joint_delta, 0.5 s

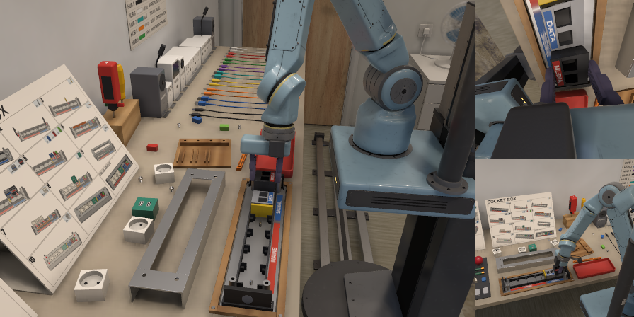R joints -16 30 31 133 -33 19 -24, 337 273 917, 0 17 -98, 100 -2 0, 44. Torso joints 537. Base. Camera 332 1052 1405, 10 -86 -50, -99 -12 1

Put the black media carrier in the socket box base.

R475512470504491473521490 B500500500
